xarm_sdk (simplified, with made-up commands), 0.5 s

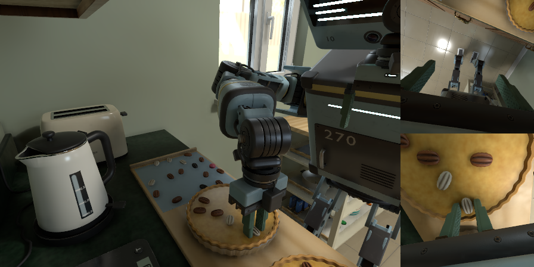R 559 -31 51, 0 -1 -100, -99 13 0, 25. L 339 82 251, 0 0 -100, 0 -100 0, 110. Base. Camera 875 185 413, -58 -73 -37, -78 63 -1
right.set_servo_cartesian([558.6, -30.7, 51.1, 179.8, -0.7, -97.3])
right.set_gripper_position(191)
left.set_servo_cartesian([339.1, 82.3, 250.6, 180.0, -0.2, 0.0])
left.set_gripper_position(850)
base.move(0.0, 0.0, 0.0)

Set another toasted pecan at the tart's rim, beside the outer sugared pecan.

right.set_servo_cartesian([544.5, -61.7, 93.5, 179.8, -0.7, -97.3])
left.set_servo_cartesian([339.1, 82.4, 250.6, 180.0, -0.2, 0.0])
base.move(0.0, -0.2, 0.0)
